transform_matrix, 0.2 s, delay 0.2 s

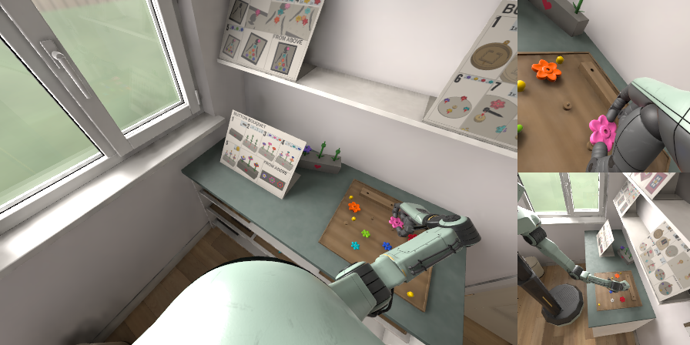R 453 -582 866, 1 -1 -100, 98 -20 1, 22, tips 23 28 128, 23 84 130, 8 53 80, -13 49 72. Base. Camera 107 -1 1618, 64 0 -77, 0 -100 0
matrix: 0.200 0.980 0.007 0.453 0.980 -0.200 -0.008 -0.582 -0.007 0.008 -1.000 0.866; gripper: 0.022; thumb: 0.023 0.028 0.128; index: 0.023 0.084 0.130; middle: 0.008 0.053 0.080; ring: -0.013 0.049 0.072
base: 0.000 0.000 0.000

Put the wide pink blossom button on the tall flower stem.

matrix: 0.216 0.976 0.033 0.517 0.976 -0.216 -0.012 -0.541 -0.005 0.035 -0.999 0.921; gripper: 0.007; thumb: 0.023 0.034 0.127; index: 0.023 0.077 0.128; middle: 0.008 0.054 0.076; ring: -0.013 0.051 0.067
